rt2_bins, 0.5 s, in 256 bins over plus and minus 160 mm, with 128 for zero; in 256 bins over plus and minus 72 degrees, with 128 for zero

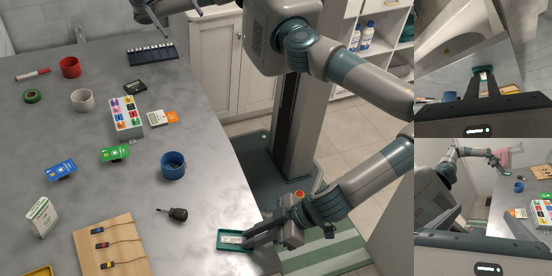R 394 -41 256, -29 80 -52, 93 11 -36, 128. L 438 660 21, 62 -28 -73, 42 91 0, 19. Camera 726 1149 993, -23 -65 -72, -94 33 0

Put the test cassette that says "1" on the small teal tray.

0 128 128 128 128 128 128 0 128 128 129 128 128 128 187
